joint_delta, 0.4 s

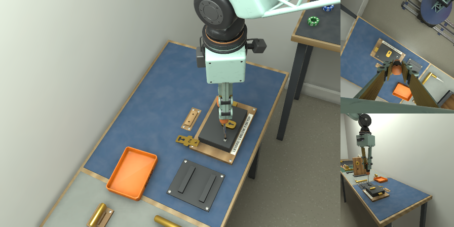R joints 10 40 83 0 57 -34, 890 -158 230, 0 -1 -100, -41 91 -1, 32. Torso joints 146. Camera 683 346 990, 35 -46 -82, -88 -45 -13

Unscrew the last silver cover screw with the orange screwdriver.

R501502496502505894469
